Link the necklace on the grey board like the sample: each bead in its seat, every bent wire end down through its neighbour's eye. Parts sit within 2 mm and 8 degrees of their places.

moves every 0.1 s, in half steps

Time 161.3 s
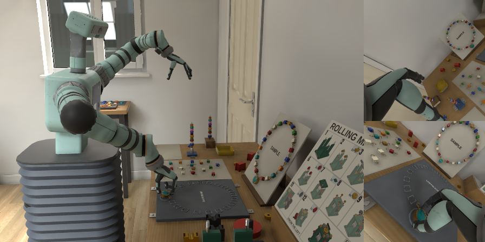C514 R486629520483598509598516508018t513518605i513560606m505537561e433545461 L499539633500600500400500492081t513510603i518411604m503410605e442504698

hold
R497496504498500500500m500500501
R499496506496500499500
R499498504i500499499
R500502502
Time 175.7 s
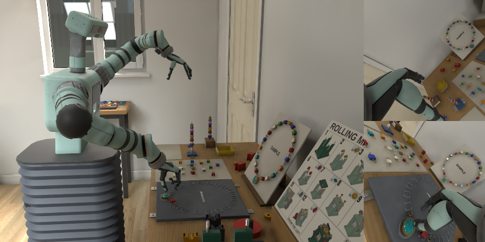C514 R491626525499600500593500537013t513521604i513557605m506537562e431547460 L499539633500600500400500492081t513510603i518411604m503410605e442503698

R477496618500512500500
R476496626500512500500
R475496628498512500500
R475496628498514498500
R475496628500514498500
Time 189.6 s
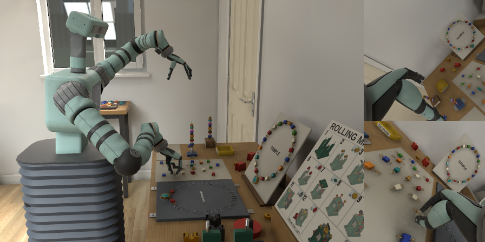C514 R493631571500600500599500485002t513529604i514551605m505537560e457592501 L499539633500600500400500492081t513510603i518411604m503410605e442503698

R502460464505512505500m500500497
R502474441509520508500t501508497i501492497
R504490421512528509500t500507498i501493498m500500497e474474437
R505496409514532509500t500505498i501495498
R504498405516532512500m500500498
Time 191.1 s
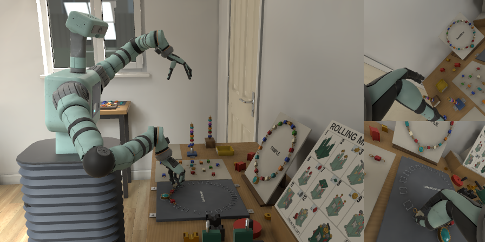C514 R495629537491597523584519449003t513529604i513551605m506538553e440582475 L499539633500600500400500492081t513510603i518411604m503410605e442503698

Rt501505498i501494498
Rt501504499i501495499m500500501
R498496502i501496499
Rt501506498i501495498
hold
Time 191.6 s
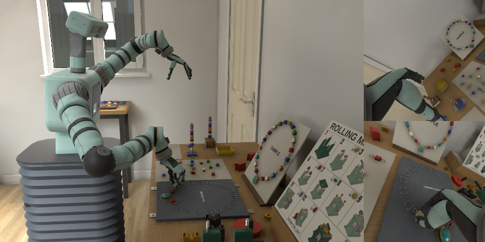C514 R495629537491597523584519449004t513528604i513551605m506538554e441582475 L499539633500600500400500492081t513510603i518411604m503410605e442503698

Rt500506499
Rt500508498i501492498
Rt501512496i502488496
R498498502502498500500t501512496
R498502500t501510497i501490497m500500499
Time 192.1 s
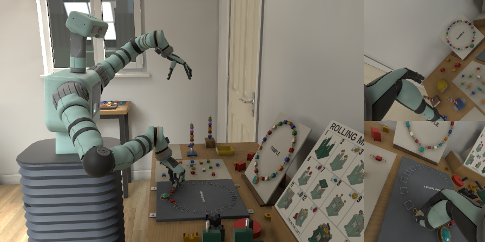C514 R495630538491597523584520450003t513529604i514550605m506538554e440582475 L499539633500600500400500492081t513510603i518411604m503410605e442503698

R500504500500498500500t501508498i501491497
R500504500t501507498i501492498
R498504500t501506498i501493498
R495502497t501505499i501495499
R496498499493498503500t501504499i500496499m500500501
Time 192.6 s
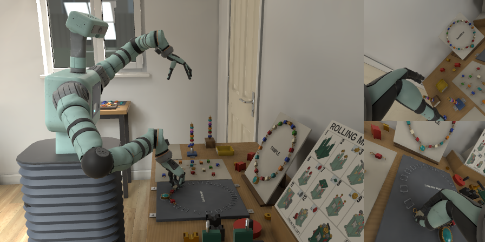C514 R495631537490597522585520451004t513528604i514551605m506538553e439582475 L499539633500600500400500492081t513510603i518411604m503410605e442503698

R499498504479498512500t500503499i500497499m500499502
R503498505477498513500t500502499i500497499m500499503
R506498501487498505500t500501500i500498499m500499504
R500500500488500489500t500502499
R491500502481500472500t500505499i500496499
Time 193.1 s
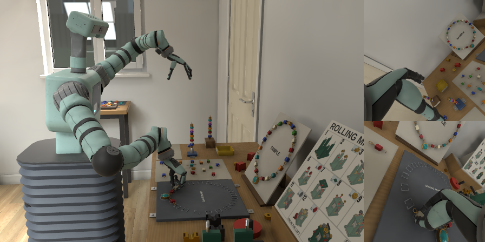C514 R496632537490599506585511449004t513526604i513550605m506536557e446583479 L499539633500600500400500492081t513510603i518411604m503410605e442503698

R491498504483500472500t500508498i500495499
R495498503493500486500t500510498i501492498m500501498
Rt500508498m500500497
Rt500506498i501493498
Rt500504499i501496499m500500499
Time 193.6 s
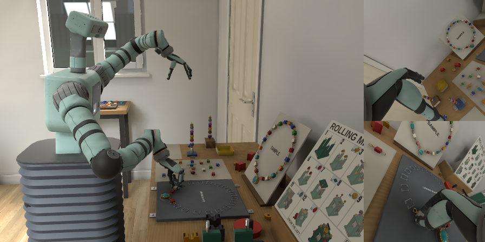C514 R495632537500600500586500448003t513528604i513550605m506537555e445586481 L499539633500600500400500492081t513510603i518411604m503410605e442503698

Rt500503499i500497499
Rt500502499i500498499m500500501
Rt500501500i500499500
Rt501500500i500501500m500499500
Rt500499500m500500499
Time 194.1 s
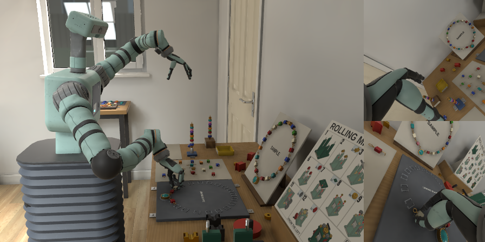C514 R495632537500600500586501448005t513526605i513551605m506536555e445586481 L499539633500600500400500492081t513510603i518411604m503410605e442503698

Rt500498500i500502500
Rt500498500i500503500
Rt500496500i500504500
Rt500497500m500499503
Ri500502500m500498503
Rm499500505
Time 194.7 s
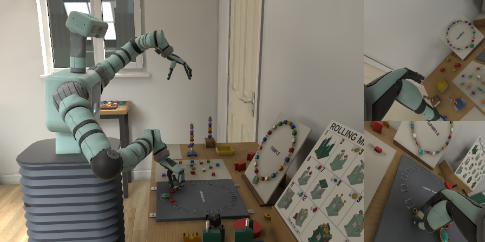C514 R495632537500600500586501448011t513522605i513556605m506535557e445586481 L499539633500600500400500492081t513510603i518411604m503410605e442503698

Rm499501505
hold
Rm500500502
Rm500500501
Rm500500501
R498494500t500499500i500501500
R498482500
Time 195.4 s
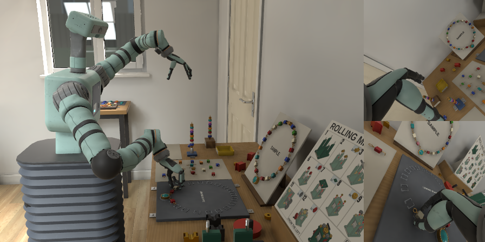C514 R495632537500600500586501448012t513522605i513556605m505536562e445586481 L499539633500600500400500492081t513510603i518411604m503410605e442503698

R497470504
R500470520500492500500
R504476540500482500500
R509484565500472500500
R513492584500464498500
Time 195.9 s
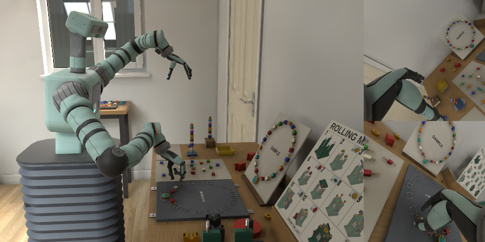C514 R497626546499600500591501460013t513521605i513557605m505536562e449586485 L499539633500600500400500492081t513510603i518411604m503410605e442503698

R514496599500458498500e544506552
R513498605500454500500
R513504603500454500500
R511510592500460498500
R508518569502470498500
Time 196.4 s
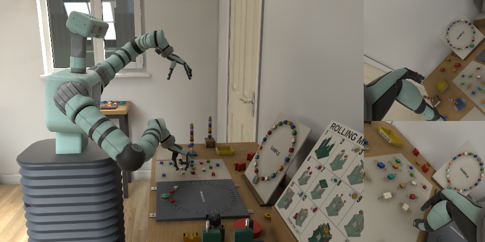C514 R501627573500600499600500499013t513521605i513557605m505536562e460588500 L499539633500600500400500492081t513510603i518411604m503410605e442503698

R505522546502478500500
R501512523
R499502506
hold
hold
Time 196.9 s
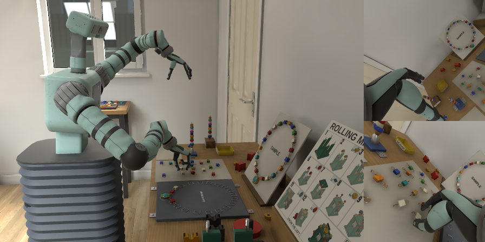C514 R502631579500600500600500508013t513521605i513557605m505536562e462589504 L499539633500600500400500492081t513510603i518411604m503410605e442503698

hold
hold
R498498498
hold
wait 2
R498506500
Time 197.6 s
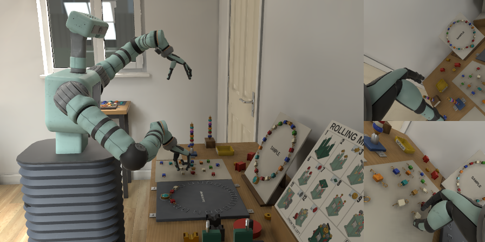C514 R502631579500600500600500508013t513521605i513557605m505536562e461589504 L499539633500600500400500492081t513510603i518411604m503410605e442503698

R500514500
R500512498
R498508498
R498502500
hold
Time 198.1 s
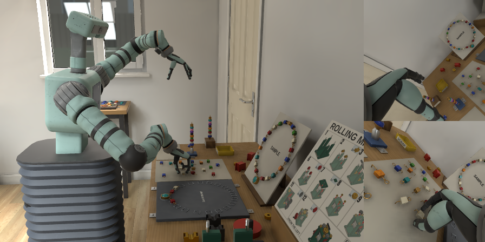C514 R502634579500600500600500508013t513521605i513557605m505536562e461590504 L499539633500600500400500492081t513510603i518411604m503410605e442503698

hold
Rt500503500i500497500
Rt500505500i500495500
Rt500505500
Rt500503499i500497499
Rt501512496i502488496m500500498
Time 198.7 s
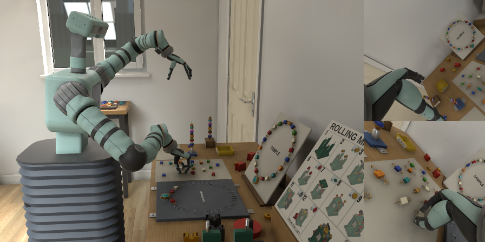C514 R502634579500600500600500508005t513527604i513552605m505536562e461590504 L499539633500600500400500492081t513510603i518411604m503410605e442503698

Rt500502500i500498500m500501500
Rt501508498i501492498m500500499
Rt501517494i502483493m500500498
R498494500t502519492i503481491
R498480500t502516494i503484494m500500497e509488498
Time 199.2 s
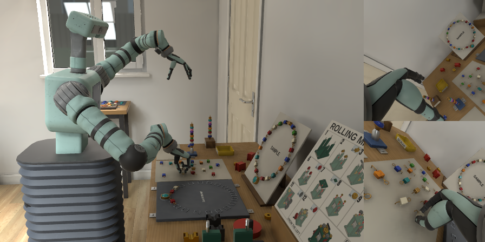C514 R502633579500600500600500508002t513529604i513550604m505537559e461590504 L499539633500600500400500492081t513510603i518411604m503410605e442503698

R499466496500498500500t501514495i502486495m500500497
R497460477502494502500t501513496i502488496
R496460452504490503500t501511497i502489496m500500497
R494474421503482507500t501509497i502491497
R493490396504476509500t501507498i501493498m500500498
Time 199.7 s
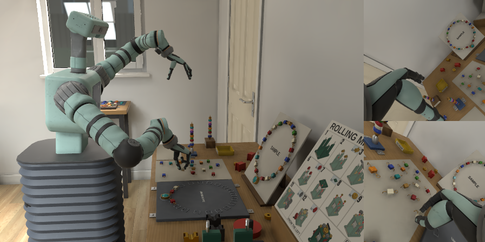C514 R501625566496600502598503519002t513528604i514550605m505537555e459582492 L499539633500600500400500492081t513510603i518411604m503410605e442503698

R493498380504472511500t501505498i500494498m500500498
R492498372503470513500t501505499i500495499m500501498
R493498370503470513500t500504499m500501499
R493498370503468513500
R493498370501468513500t500504499i500496498m500500501
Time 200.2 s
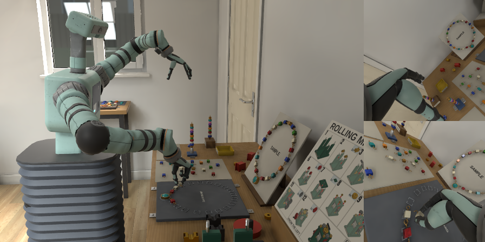C514 R499626530484599502587513547004t513528604i513550605m505538554e440561466 L499539633500600500400500492081t513510603i518411604m503410605e442504698

R494498374501470513500t500503499i500497499m500500502
R495498389502474511500t500502499i500499499m500499503
R495500409500478508500t501503499i501497499
R496506440499484506500t501505499i501495499
R496512469499490504500t501508498i501491497m500501499
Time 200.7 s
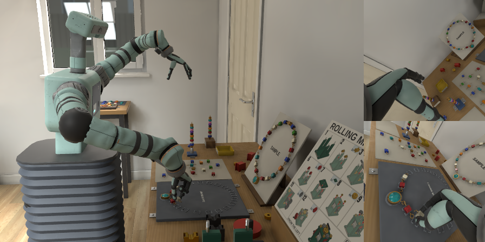C514 R498627505476597500575519563003t513528604i513551605m505536556e432550461 L499539632500600500400500492081t513510603i518411604m503410605e442504698

R496512489t501511497i502488496
R496510499t501510497i502490496m500500498
R498504502t501509497i502491497m500500498
Rt501508498i501492498
Rm500501498
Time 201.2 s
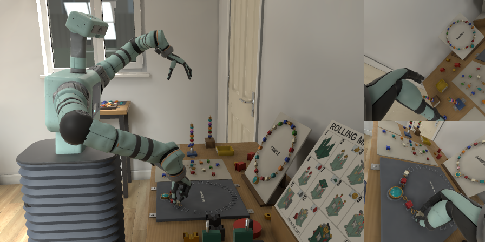C514 R498629504475597499575519564003t513528604i514550605m505537554e432552461 L499539633500600500400500492081t513510603i518411604m503410605e442504698

hold
Rt500506498i500493497
Rt500504499i500495498m500500501
R499496504t500503499i500497499m500499502
Rm500499503
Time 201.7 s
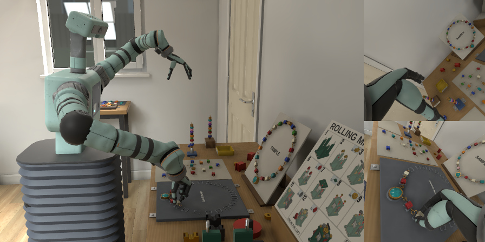C514 R498629504475597499575519564004t513527604i513551605m505537554e432552461 L499539633500600500400500492081t513510603i518411604m503410605e442504698

R497496504t501505499i501496499
hold
hold
R498498500500494500500t500504499
R496500499502488500500t500503499i500496499m500500501
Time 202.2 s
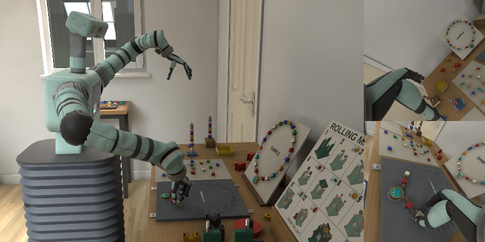C514 R498630504475597499572519566003t513528604i514551605m505537556e432552461 L499539633500600500400500492081t513510603i518411604m503410605e442504698

R496504501
R498506502i500497499m500500501
R500502498m500500501
R500500498496500497500
R498500502486498489500i501496499
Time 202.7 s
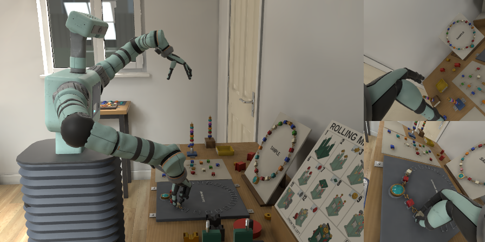C514 R498631504477597496571519567004t513528604i513551605m505537557e432554461 L499539633500600500400500492081t513510603i518411604m503410605e442504698

R495498505479496481500t500505499i501494499
R498496508485498485500t500506498i501494498m500500499
R501498506498500489500m500500498
R496500501514500482500t500505499
R490500498524500472500i500496499
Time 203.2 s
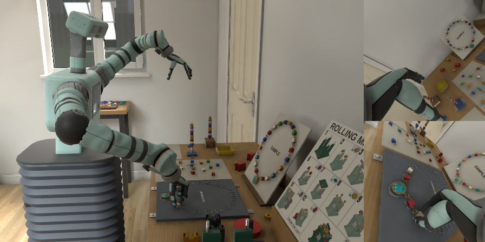C514 R498632504494600495573508568004t513527604i514549605m505537555e429551460 L499539633500600500400500492081t513510603i518411604m503410605e442504698

R493498496517500479500t500509498i501494499
Rt500510497i501494498m500501499
R500496502502500498500t500507498i501494498
Rt499505499i500496499
Rt499504499i500497499m500499501
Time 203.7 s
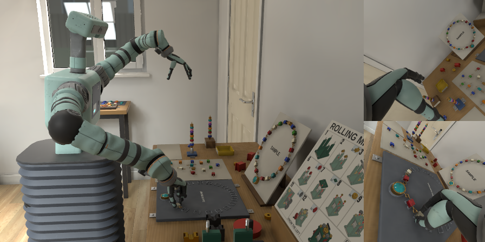C514 R498632504500600500573500568004t513527605i513550605m506538554e426551459 L499539633500600500400500492081t513510603i518411604m503410605e442504698

Rt499503499i500498499m500499501
Rt500501500i500499500m500500501
Rt501500500i500501500m500501499
Rt500499500i500501500
Rt500499500i500502500
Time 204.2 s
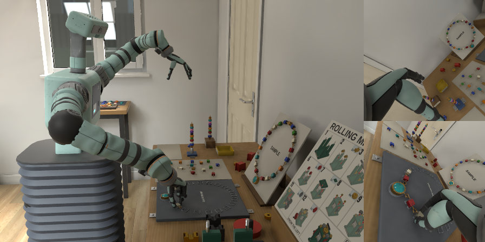C514 R498632504500600500573500568007t514525605i513551605m506538554e426551459 L499539633500600500400500492081t513510603i518411604m503410605e442504698

Rt500498500i500503500
Rt500497500i500504500
hold
Ri500502500m500499503
Ri500502500
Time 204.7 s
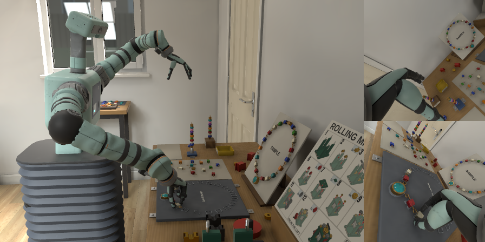C514 R498632504500600500573500568011t513522605i513555605m506537556e426551459 L499539633500600500400500492081t513510603i518411604m503410605e442504698

Rt499500499m500500505
hold
Rt499500500m500501503
Rm500500502
hold
R498494502t500499500i499501500
R498482502m500500501
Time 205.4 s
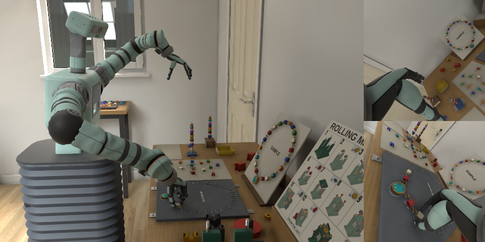C514 R498632504500600500573500568012t513522605i513557605m506537561e426551459 L499539633500600500400500492081t513510603i518411604m503410605e442504698

R497470505
R495470523500502500500
R494476546500506500500m500499501
R490486576500508500500
R487494599500512500500
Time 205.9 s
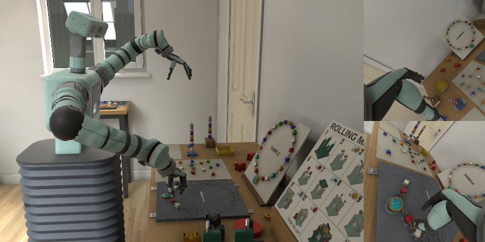C514 R496626514500600500576500565013t512521604i512557605m506537562e427549459 L499539633500600500400500492081t513510603i518411604m503410605e442504698

R486496616500514500500
R487496622500516500500
R486496624500518500500
R486494626500518498500
R486496626500516498500
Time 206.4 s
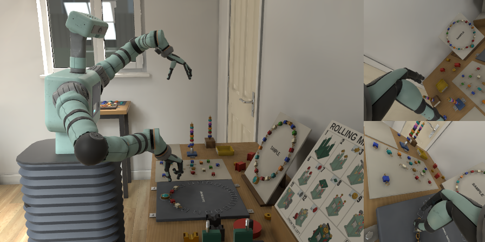C514 R493626547500600500585500553013t512521604i512557605m506536562e440572469 L499539633500600500400500492081t513510603i518411604m503410605e442504698

R484498623500516500500
R484498623500516500500
R486496626500516500500
R484496625500516500500
R485498621500514500500
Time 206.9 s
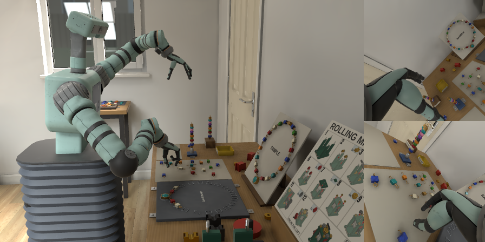C514 R490626581500600499592501540013t512521604i512557605m506536562e456593499 L499539633500600500400500492081t513510603i518411604m503410605e442503698

R484504615500514498500e525534624
R484512603502512498500
R488518577502510500500
R492522549500506500500
R495514523
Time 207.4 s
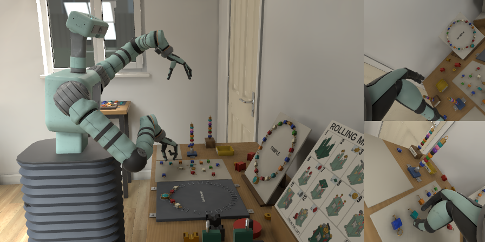C514 R487630606500600499595501530013t512521604i512557605m506536562e458600526 L499539633500600500400500492081t513510603i518411604m503410605e442503698

hold
hold
hold
hold
hold
R500498498
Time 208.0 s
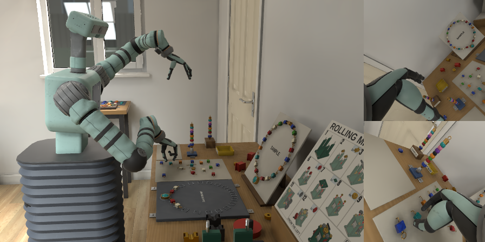C514 R487631607500600500595500530013t512521604i512557605m506536562e458600527 L499539633500600500400500492081t513510603i518411604m503410605e442503698

R501498496
hold
hold
hold
R498506500
R498514500
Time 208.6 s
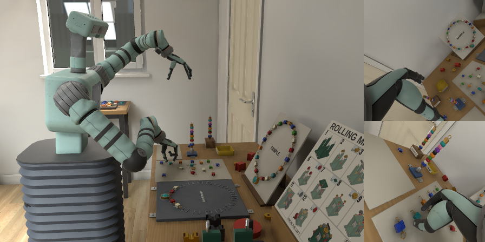C514 R487632607500600500595500530013t512521604i512557605m506536562e458600526 L499539633500600500400500492081t513510603i518411604m503410605e442503698

R498512498
R498506498
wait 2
R498498500
hold
Rt500503500i500498500
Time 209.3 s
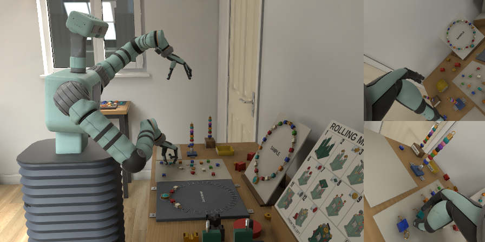C514 R487634607500600500595500530013t512521604i512557605m506536562e458601526 L499539633500600500400500492081t513510603i518411604m503410605e442503698

Rt500505500i500496500
Rt500505500i500496500
Rt500504500i500496500
Rt501503499i501497499
Rt501511497i502489497m500500498
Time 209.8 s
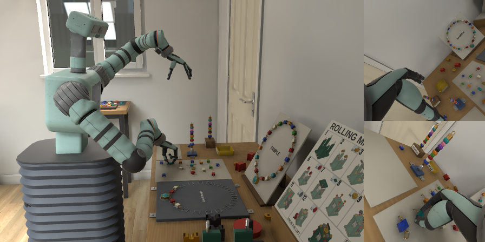C514 R487634607500600500595500530004t513527604i513552605m506536562e458601526 L499539633500600500400500492081t513510603i518411604m503410605e442503698

R498494498t500501500i500499500m499500500
R498480498t501507498i501493498m500500499
R499466496t501514495i502486495m500500498e510492500
R502458480502498500500t501516494i502485494m500500497e512486482
R505460456502494502500t501514495i502487495e509482455
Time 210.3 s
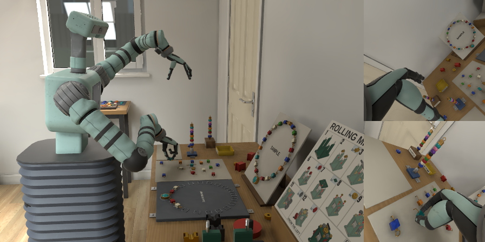C514 R488627604500600501595500531002t513529604i513551605m505536559e459599524 L499539633500600500400500492081t513510603i518411604m503410605e442504698

R509476426501486504500t501512496i502488496m500500497
R514490405501482506500
R517496389500480508500t501511496i502489496m500500497
R517498381502478509500t501510497i502490497
R517498379502478509500m500500498
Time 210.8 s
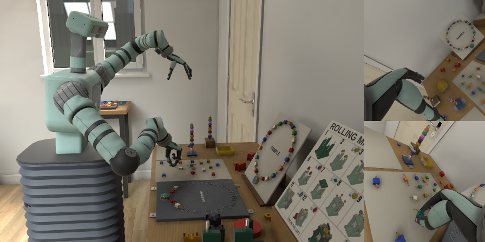C514 R492626575493600501587506548002t513529604i514551605m505536555e455590496 L499539633500600500400500492081t513510603i518411604m503410605e442503698

R517498379500478508500t501509497i501491497m500500498
R519498381498478508500t501508497
R519498381498478508500t501507498i501492498m500501498
R519498381500478508500i501493498
R518498383500478508500
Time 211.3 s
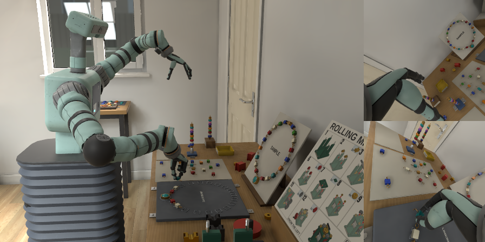C514 R497626542485599499575512565003t513529604i513551605m505537553e443572471 L499539633500600500400500492081t513510603i518411604m503410605e442503698

R518498383498478508500t501507498i501494498
R519496381496478507500t501506498
R517498381496476507500i501495498
R518498385498476508500t501505499m500500501
R515500399498480508500t501506498i501494498
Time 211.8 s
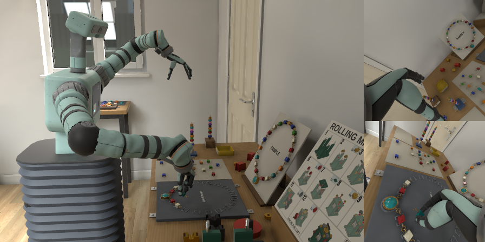C514 R503626509479598495559517579003t513528604i513551605m505537553e436561464 L499539633500600500400500492081t513510603i518411604m503410605e442503698

R511502419497484505500t501509497i501491497
R505506446497488504500t501511497i501490497
R502510472498492502500i502489497m500500499
R500512490i502489496
R498510500
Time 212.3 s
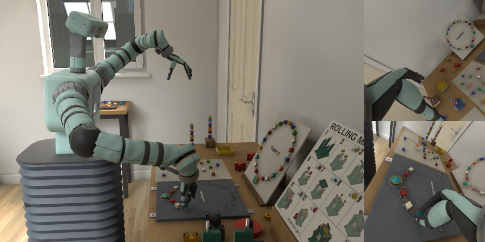C514 R504629498477597492552519583002t513529604i514550605m506537553e436562464 L499539633500600500400500492081t513510603i518411604m503410605e442503698

R497504504t501508497i501491497
Rt501507498i501493498
Rt500507498i500494498
hold
Ri501494498
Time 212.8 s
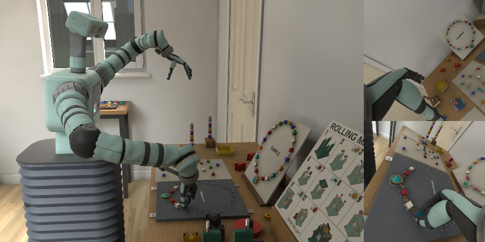C514 R504630498477597492552520583003t513529604i513551605m506537553e436563465 L499539633500600500400500492081t513510603i518411604m503410605e442503698

Rt501506498
hold
R497496504
Rt501507498i501493498
Rt500509498i501492498
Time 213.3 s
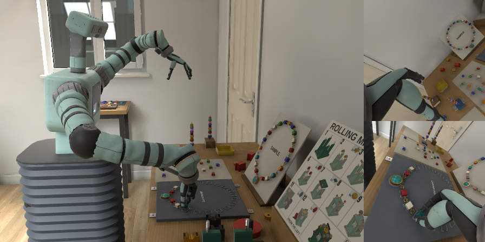C514 R504630499477597492552520583003t513528604i513551605m506537553e436563465 L499539633500600500400500492081t513510603i518411604m503410605e442503698

hold
Ri501491497
R498498502500496500500t501506498i501493498
R498498502502488500500t501504499i501495499m500500501
R498500502504486501500t501503499i501497499m500500502
